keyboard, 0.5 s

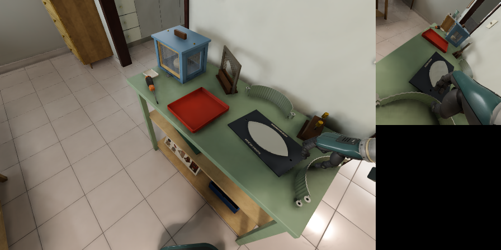R 398 485 252, -1 100 2, -56 -3 83, 25, tips 15 27 124, 24 66 125, 6 66 125, -10 41 66, -22 39 59. Base. Camera 563, 0 77 63, 100 0 0

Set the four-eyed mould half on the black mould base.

> f28 x12 thumb 0 5 0 index 0 -7 0 middle 0 -7 0
